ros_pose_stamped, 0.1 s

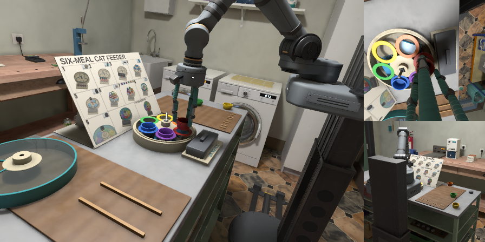R 479 320 103, 0 0 -100, -88 -48 0, 56. Base. Camera 218 1019 409, 33 -86 -39, -90 -41 13
pose: {position: {x: 0.4789, y: 0.3197, z: 0.1033}, orientation: {x: 0.859, y: -0.511, z: 0.003, w: 0.001}}
gripper: {position: 0.0558}
base: {forward: 0.0000, left: 0.0000, turn_left: 0.000}

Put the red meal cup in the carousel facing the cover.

pose: {position: {x: 0.4794, y: 0.3195, z: 0.1006}, orientation: {x: 0.860, y: -0.511, z: 0.001, w: -0.002}}
gripper: {position: 0.0522}
